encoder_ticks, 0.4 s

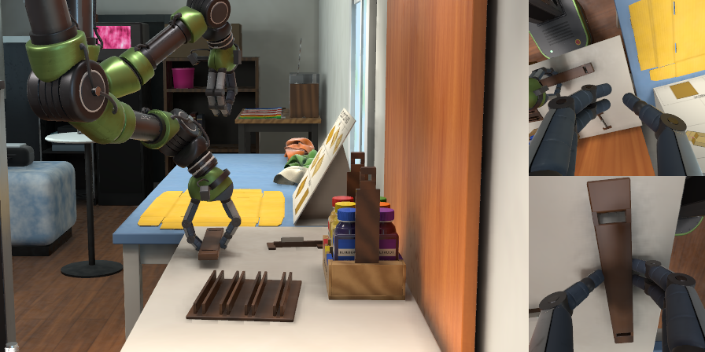R joints -66 11 68 -40 -66 -103, 328 185 31, 0 0 -100, -100 -3 0, 32, tips 0 -24 145, 12 25 147, -12 25 147. L joints 33 -10 135 -22 -91 -152, 339 437 284, 0 0 -100, 38 93 0, 15, tips 0 16 145, 12 -15 146, -12 -15 146. Torso joints 773. Base. Camera 475 -1487 425, -2 99 -15, 100 2 0
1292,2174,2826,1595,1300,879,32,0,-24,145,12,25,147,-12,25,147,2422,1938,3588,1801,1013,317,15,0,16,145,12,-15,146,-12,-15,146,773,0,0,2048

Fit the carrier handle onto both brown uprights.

1388,2163,3028,1664,1180,660,17,0,-3,137,12,7,142,-12,7,141,2422,1939,3587,1801,1013,317,15,0,17,145,12,-16,146,-12,-15,146,773,0,0,2048
